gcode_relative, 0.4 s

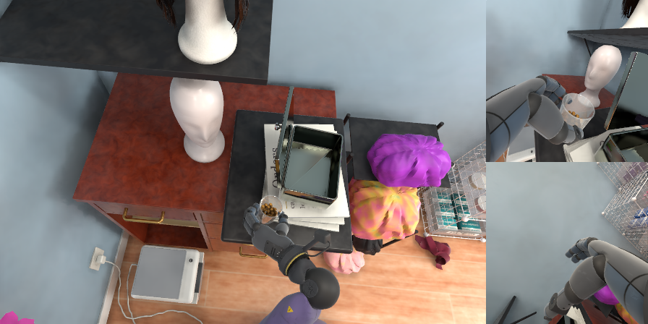R 493 -165 1122, 71 70 1, 70 -70 -11, 83, tips 17 -11 104, 26 92 107, 7 92 107. L 483 250 928, 81 0 -59, -5 -100 -6, 43, tips 16 -8 106, 26 -67 106, 7 -67 106. Camera 273 307 1601, 45 1 -89, 9 -100 3

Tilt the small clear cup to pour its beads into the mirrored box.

T1 G91 G1 X0.1 Y-0.4 Z-0.1
T2 G91 G1 X15.1 Y-64.9 Z22.7 A9.0 B6.0 C-5.4 S28.3
